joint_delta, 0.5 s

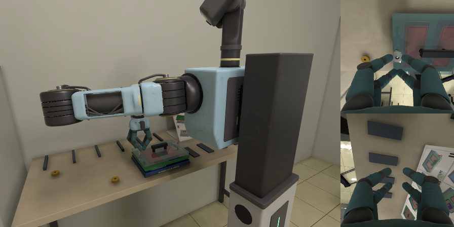R joints 84 60 -89 131 -95 89 -112, 358 -182 923, 0 0 -100, 100 5 0, 22, tips 18 -19 131, 19 19 131, -19 19 131, -19 -19 131. L joints 83 67 -91 137 -97 87 -27, 332 202 913, 0 0 -100, -13 -99 0, 16, tips 19 16 131, 19 -16 131, -19 -6 130, -19 6 130. Torso joints 682. Base. Camera -348 529 1267, 78 -56 -27, -59 -81 -1

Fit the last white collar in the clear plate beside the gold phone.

R500500500500500500500499t500500501i500500500m500500500r500500500 L492502495497489493496485t500496498i500507498m500505498r500495498 B500500500
